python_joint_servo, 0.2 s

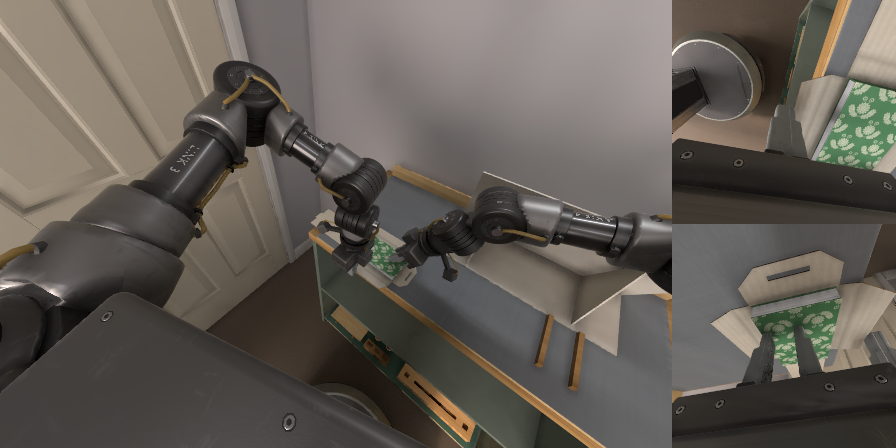R joints 88 18 -103 102 -47 -10 100, 528 8 43, 18 47 -86, -94 35 0, 24. L joints 102 13 -117 116 -63 1 79, 436 112 35, 0 0 -100, 94 -34 0, 0. Torso joints 716. Base. Camera 122 30 571, 63 26 -74, 38 -93 0
right.servo_j([1.545, 0.319, -1.803, 1.777, -0.819, -0.182, 1.737])
right.gripper.move(0.024)
left.servo_j([1.781, 0.234, -2.049, 2.017, -1.098, 0.012, 1.386])
left.gripper.move(0.000)
torso.move(0.716)
base.move(0.000, 0.000, 0.000)

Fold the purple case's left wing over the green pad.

right.servo_j([1.540, 0.313, -1.806, 1.768, -0.818, -0.179, 1.734])
right.gripper.move(0.025)
left.servo_j([1.810, 0.255, -2.024, 1.992, -1.095, 0.065, 1.349])
